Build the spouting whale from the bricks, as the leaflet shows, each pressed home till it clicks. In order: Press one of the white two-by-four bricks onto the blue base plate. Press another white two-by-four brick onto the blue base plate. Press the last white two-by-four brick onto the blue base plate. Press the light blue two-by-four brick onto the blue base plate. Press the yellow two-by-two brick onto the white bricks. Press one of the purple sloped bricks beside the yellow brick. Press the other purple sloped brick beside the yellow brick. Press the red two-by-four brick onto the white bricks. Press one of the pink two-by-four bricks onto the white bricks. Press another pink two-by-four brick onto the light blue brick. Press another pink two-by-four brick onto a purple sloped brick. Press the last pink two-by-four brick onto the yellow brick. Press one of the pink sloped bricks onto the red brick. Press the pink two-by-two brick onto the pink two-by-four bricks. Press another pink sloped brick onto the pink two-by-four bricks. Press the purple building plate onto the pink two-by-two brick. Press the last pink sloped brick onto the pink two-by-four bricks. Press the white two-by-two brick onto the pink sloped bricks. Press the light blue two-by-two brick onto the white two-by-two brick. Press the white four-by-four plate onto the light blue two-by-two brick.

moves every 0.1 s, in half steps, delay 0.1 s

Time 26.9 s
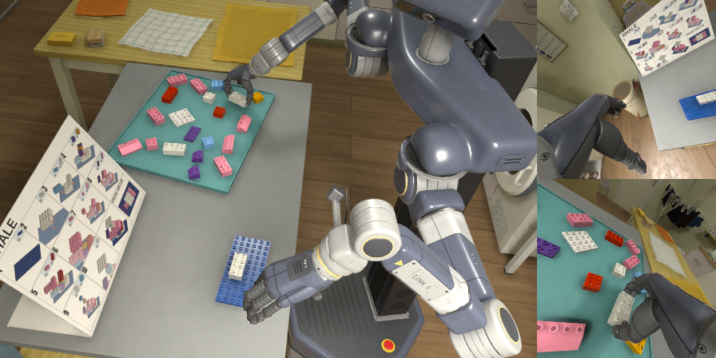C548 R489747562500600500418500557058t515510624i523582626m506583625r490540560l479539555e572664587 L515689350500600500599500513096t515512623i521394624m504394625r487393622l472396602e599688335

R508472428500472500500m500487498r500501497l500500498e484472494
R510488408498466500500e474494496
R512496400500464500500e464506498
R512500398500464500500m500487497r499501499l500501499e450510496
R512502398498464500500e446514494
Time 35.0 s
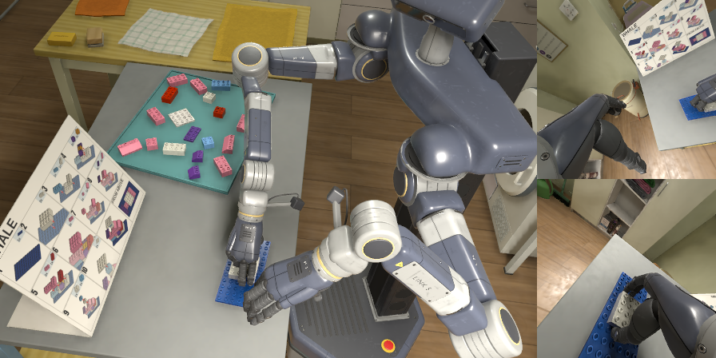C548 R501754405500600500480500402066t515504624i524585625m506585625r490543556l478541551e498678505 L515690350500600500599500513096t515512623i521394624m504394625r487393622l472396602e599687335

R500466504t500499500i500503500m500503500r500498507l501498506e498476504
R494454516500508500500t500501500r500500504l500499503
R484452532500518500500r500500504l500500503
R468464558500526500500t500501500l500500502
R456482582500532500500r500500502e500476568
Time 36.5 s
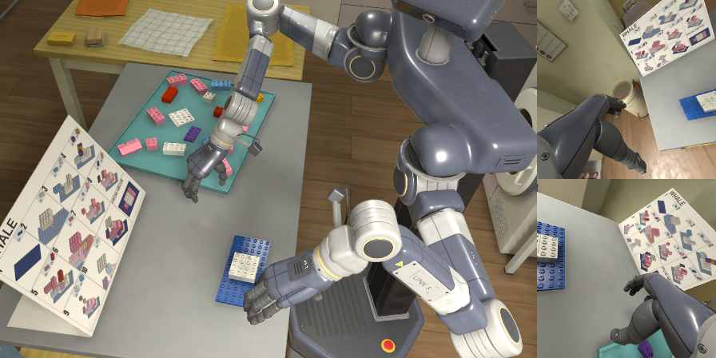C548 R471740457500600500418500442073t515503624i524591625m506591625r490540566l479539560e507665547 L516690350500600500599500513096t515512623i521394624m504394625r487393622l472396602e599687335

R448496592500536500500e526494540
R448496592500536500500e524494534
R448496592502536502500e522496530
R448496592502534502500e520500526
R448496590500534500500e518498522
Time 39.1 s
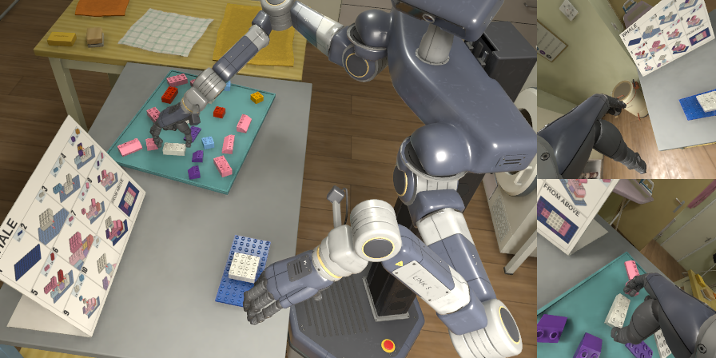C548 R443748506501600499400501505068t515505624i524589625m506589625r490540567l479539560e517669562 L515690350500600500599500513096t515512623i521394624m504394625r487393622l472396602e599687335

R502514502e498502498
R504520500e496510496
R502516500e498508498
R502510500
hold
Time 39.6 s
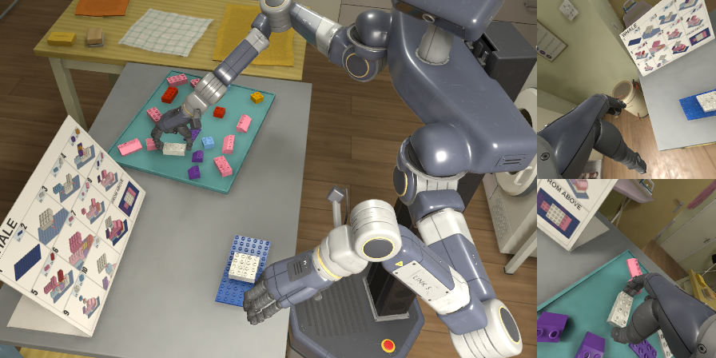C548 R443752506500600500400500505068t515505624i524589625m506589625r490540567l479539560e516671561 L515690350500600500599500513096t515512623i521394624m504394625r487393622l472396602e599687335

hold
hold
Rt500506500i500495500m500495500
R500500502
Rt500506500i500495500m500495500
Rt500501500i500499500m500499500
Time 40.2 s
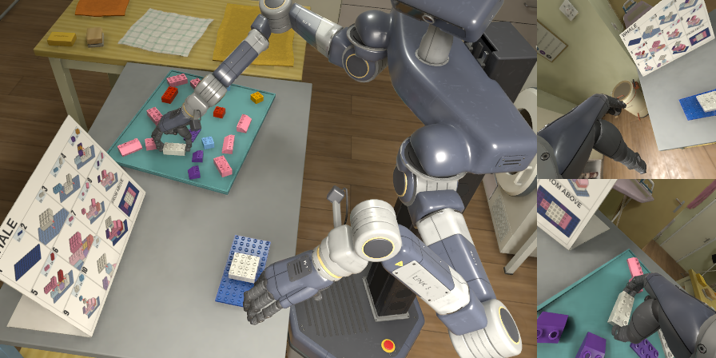C548 R443752506500600500400500505062t515509624i524585625m506585625r490540567l479539560e516671561 L515690350500600500599500513096t515512623i521394624m504394625r487393622l472396602e599688335

Rt500511500i500495500m500496500r500500498l500500499
Rt501521498i499490500m500491499r500500497l500500497
Rt502528496i499487499m500487498r500500497
Ri499487499r500500497l501500497
R502490502t502527495i499485498m500486497r500500497
R502476502r500500497l501500498
R506460496i499486499r500500497l500500498
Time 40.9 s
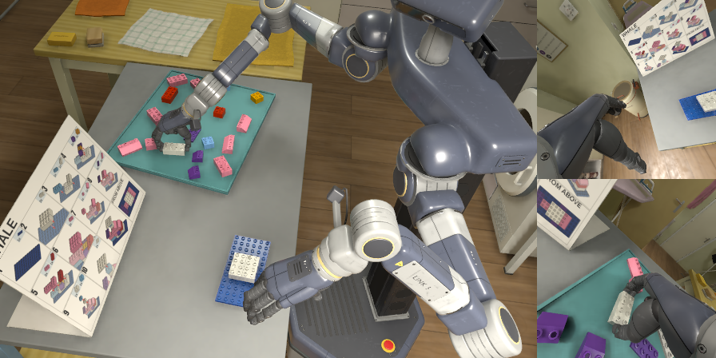C548 R443752506500600500400500505058t515511624i524584625m507584625r490540562l479540556e516671561 L515690350500600500599500513096t515512623i521394624m504394625r487393622l472396602e599688335

R514448486
R526452464500502500500r500501497l500500498e494470490
R542472438500504500500e482478476
R554488420e472494464
R558496414500504500500r500501499l500501499e468500458
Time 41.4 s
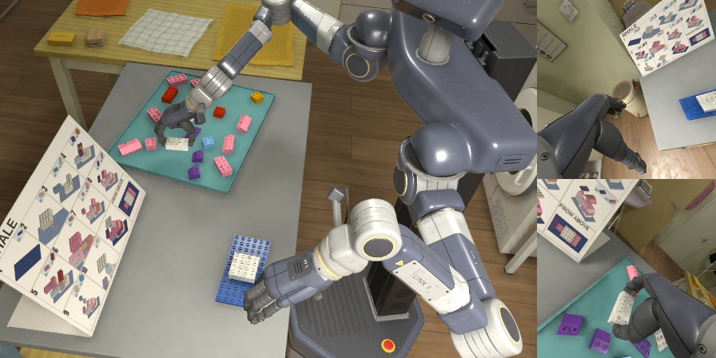C548 R448741498500600500400500507058t515511624i524584625m507584625r490540558l479540553e515664560 L516689350500600500599500513096t515512623i521394624m504394625r487393622l472396602e599687335

R560500414498504500500e464504446
R562500414500504500500e462510438
R560500414500504500500m499487498r499501499l500501499e462510430 L502498502
R560500414500504498500e464510424
R560500414500504498500e468512422
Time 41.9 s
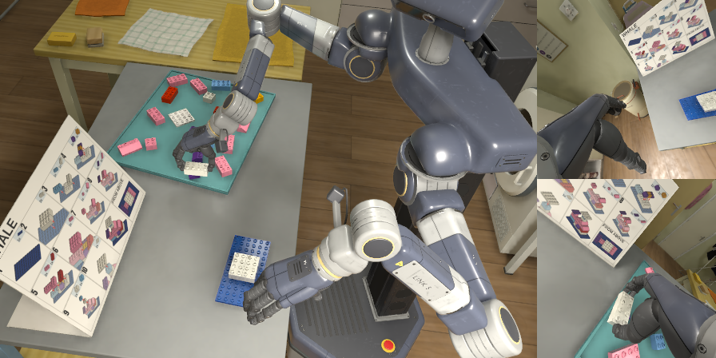C548 R464741473499600500401499511058t515511624i524584625m507584625r490541557l478541552e505665545 L515690350500600500599500513096t515512623i521394624m504394625r487393622l472396602e599687335

R560500414498504500500r500502499e472516416
R560500414500504500500e478512406
R560498416500504500500e484512402
R560498416500504500500e490518406
R558498416498504500500e498516402
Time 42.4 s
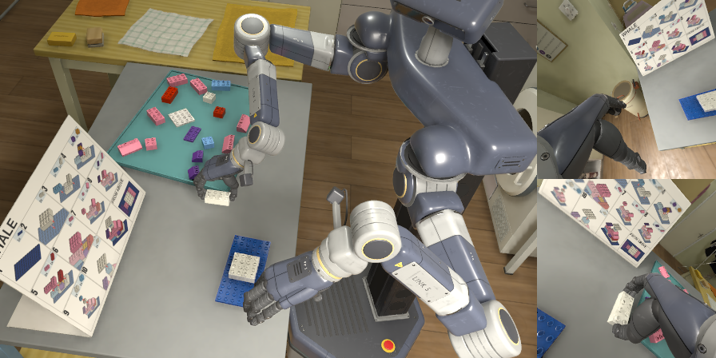C548 R481741449500600500401500515058t515511624i524584625m506584625r490543556l478542551e498669520 L515690350500600500599500513096t515512623i521394624m504394625r487393622l472396602e599688335

R560502416500504498500e506518398
R558500416500504498500e514512398
R552502426
R542506442498502500500
R530512460
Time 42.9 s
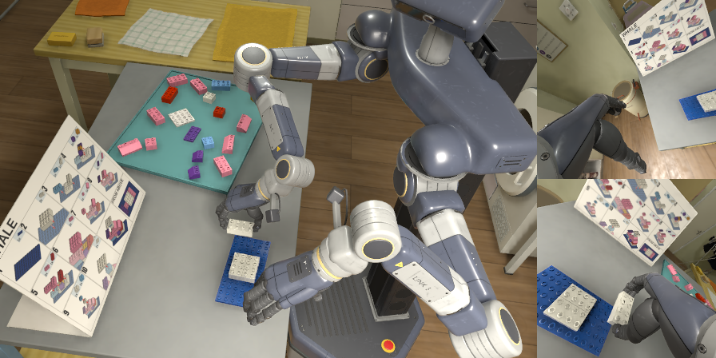C548 R496741425500600500402500518058t515511624i524584625m506584625r490543556l478541551e500673493 L515690350500600500599500513096t515512623i521394624m504394625r487393622l472396602e599687335

R518516476
R508516490
R504512498
R502506502500502500500
hold
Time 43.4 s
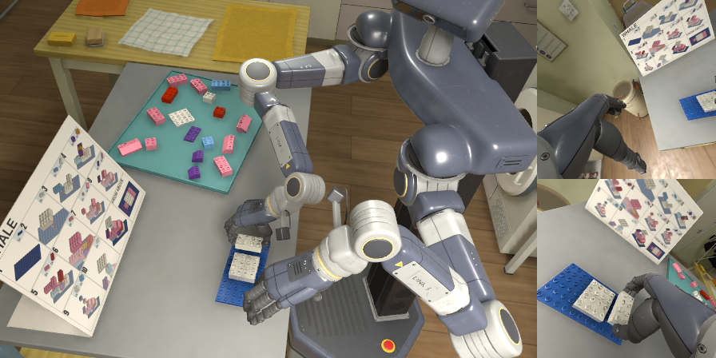C548 R500745418500600499402500519058t515511624i524584625m506584625r490543556l478541551e502677486 L515690350500600500599500513096t515512623i521394624m504394625r487393622l472396602e599687335

hold
hold
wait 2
R502512502502500502500
R502524500502498504500e506506486
R502526498
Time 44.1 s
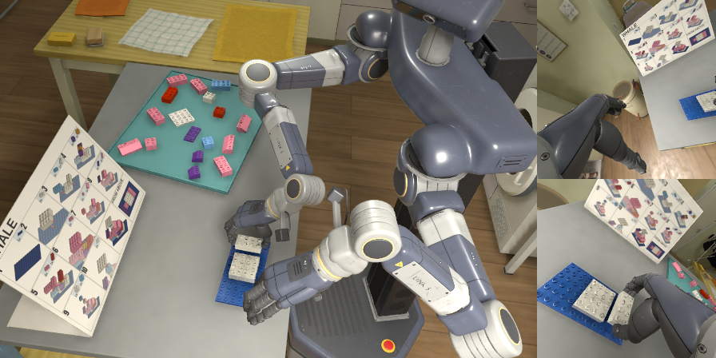C548 R500747418500600500402500520058t515511624i524584625m506584625r490543556l478541551e503678485 L515690350500600500599500513096t515512623i521394624m504394625r487393622l472396602e599687335

R500522496
R500516500
R502508502
R502504502
hold
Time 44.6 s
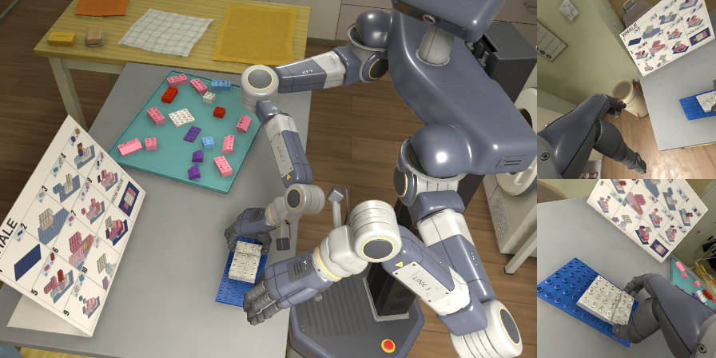C548 R500752417499600501402499519058t515511624i524584625m506584625r490543556l478541551e504680483 L515690350500600500599500513096t515512623i521394624m504394625r487393622l472396602e599687335

hold
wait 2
R502512502t503535493i499481498m499483496
R500522502500500498500t503536492m499482496
R502530504t503537491i499481497
R502532504
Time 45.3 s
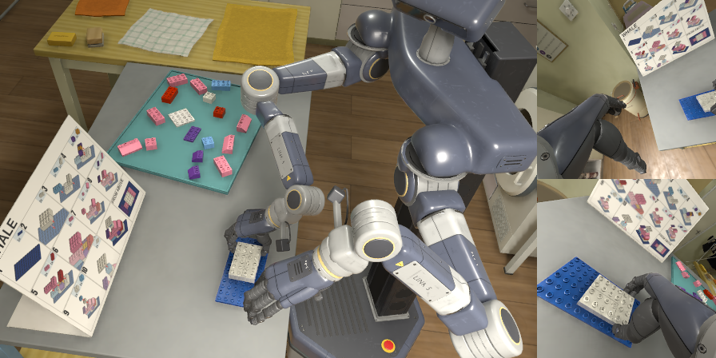C548 R500753417499600500402499519058t515511624i524583625m506583625r490543556l478541551e504681483 L516689350500600500599500513096t515512623i521394624m504394625r487393622l472396602e599687335

R502534504502500496500
R502532504502500494500
R504522504
R504514504502500500500
R504508504e502496494
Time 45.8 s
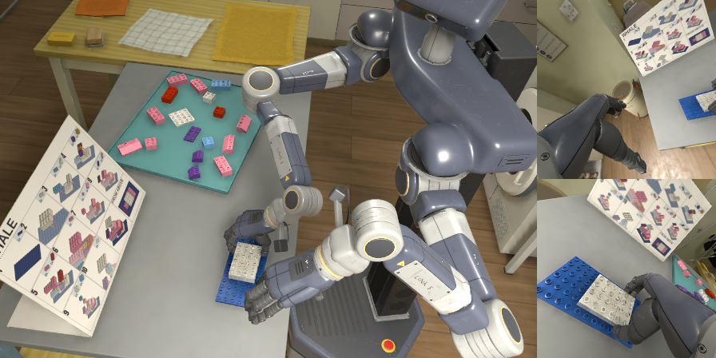C548 R500753417500600500402500520057t515510624i523582625m506582624r490543556l478541551e504681484 L516690350500600500599500513096t515512623i521394624m504394625r487393622l472396602e599688335

R504504504
R504504504500500502500
hold
hold
hold
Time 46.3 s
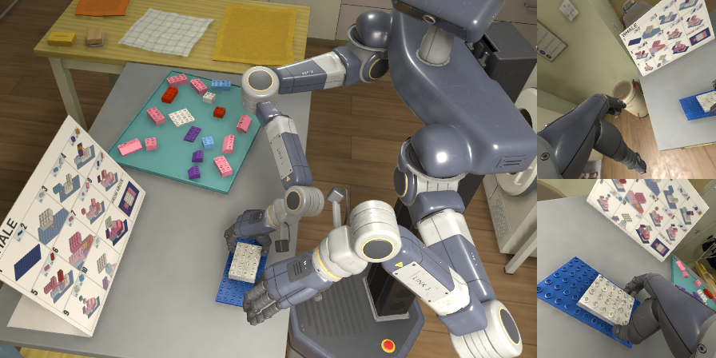C548 R500753417499600500402498520058t515510624i524583625m506583624r490543556l478541551e504680483 L515690350500600500599500513096t515512623i521394624m504394625r487393622l472396602e599687335

R504502504t501520498i499491500m500491499
Rt500499500i500499500m500499500
R502500502t500498500i500501500m500501500
Rt500498500i500502500m500502500
R504498502t500497500i500504500m500504500
R502494502t500492500i500508500m500508500r500499502l500499501
R502478502t500494500i500506500r500498505l501497503
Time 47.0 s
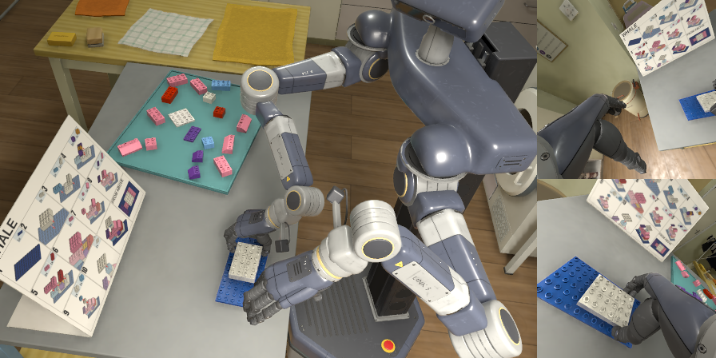C548 R500753417499600501402498520064t515507624i524586625m506586625r490543556l478541551e504680483 L515690350500600500599500513096t515512623i521394624m504394625r487393622l472396602e599687335

R502464506t500498500i500502500m500502500r500499504l501498505
R498456522500506500500r500498506
R494456544500514500500r500499505l500500502e486476532
R488468574500518500500r500499504l500500502e480478554
R484486598500522500500e478486572
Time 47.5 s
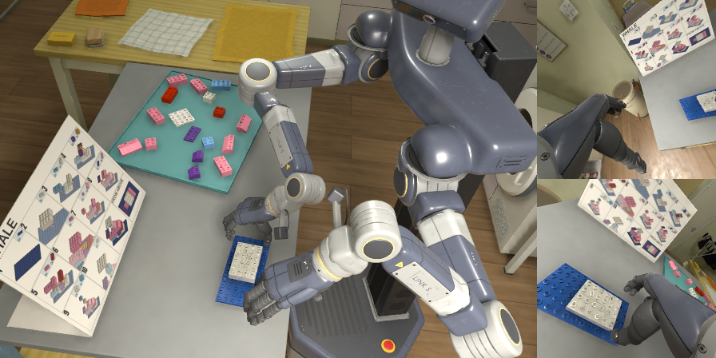C548 R499744422498600501403498525074t515502624i524591625m506591625r490540563l479539556e502676487 L515690350500600500599500513096t515512623i521394624m504394625r487393622l472396602e599687335

R483494608500524500500t500501500r500500502l500500502e482494578
R485496610500524498500e486498586
R485498608500524498500l501500502e494482582
R483498608500526500500e498466580
R483496608502526500500e504472582
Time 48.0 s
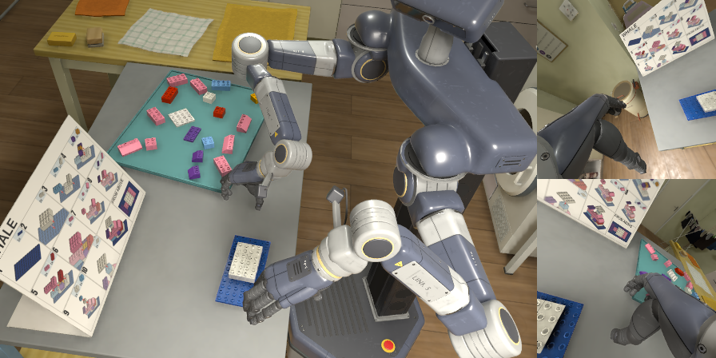C548 R495742451499600500411499545073t515503624i524591625m506591625r490540566l479539559e498672510 L515690350500600500599500513096t515512623i521394624m504394625r487393622l472396602e599688335

R485498608502524500500e510488586
R485498608500524500500e516490594
R483496608500524500500e524484592
R483498608500524500500e530486588
R485498608500524500500e538490590
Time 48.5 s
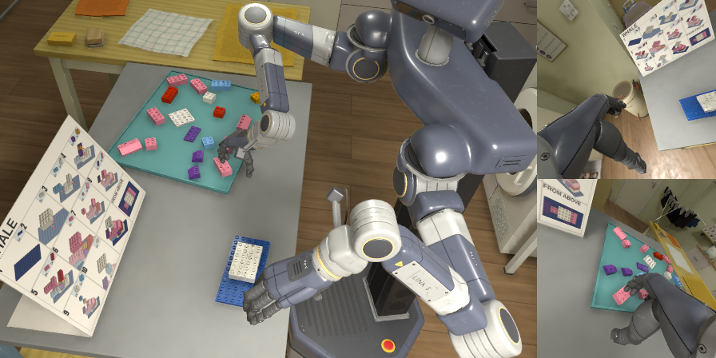C548 R490741481499600500424499565073t515503624i524591625m506591625r490540566l479539559e502666535 L515690350500600500599500513096t515512623i521394624m504394625r487393622l472396602e599688335

R485496608500524500500e546486588
R483498608500524500500e552486582
R483496606500524500500e554484572
R483496606500524500500e556484564
R483496608500524500500e560486562
